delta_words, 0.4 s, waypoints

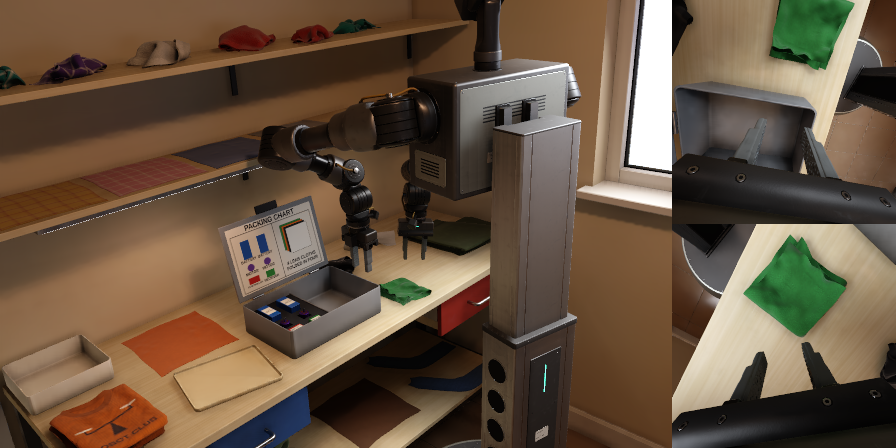R 195 870 1900, -7 99 -7, -100 -7 1, 47. L 22 816 1736, 3 100 2, 64 0 -77, 46. Base. Camera 1746, -3 36 93, 100 7 0

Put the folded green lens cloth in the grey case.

R left 1 up 2 away 13 tipnear 5 cw 25 L right 29 down 11 away 50 tipaway 3 tipright 4 B500500500
